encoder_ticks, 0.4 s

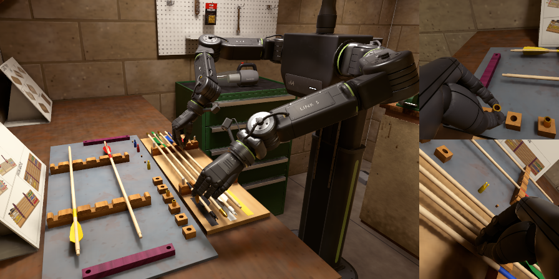R joints 94 22 -115 93 52 -60 89, 585 -44 58, 0 0 -100, 100 -1 0, 0, tips 13 37 104, 20 43 105, 6 43 105, -8 34 51, -18 34 46. L joints 94 51 -119 81 39 -28 116, 687 314 92, 39 -39 -83, -81 -57 -11, 2, tips 13 -27 105, 14 -45 106, 5 -37 58, -8 -35 51, -18 -33 47. Torso joints 781. Base. Camera 917 848 445, -41 -84 -36, -90 43 1
3119,2295,744,3108,2637,1368,3066,0,13,37,104,20,43,105,6,43,105,-8,34,51,-18,34,46,3121,2632,695,2974,2491,1727,3370,2,13,-27,105,14,-45,106,5,-37,58,-8,-35,51,-18,-33,47,781,0,0,2048

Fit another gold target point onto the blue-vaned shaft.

3119,2295,744,3108,2636,1368,3067,1,13,42,102,20,41,104,5,41,104,-8,35,50,-18,34,46,3188,2636,639,3048,2490,1607,3222,0,13,-32,103,15,-40,104,5,-37,58,-8,-35,51,-18,-33,47,781,0,0,2048
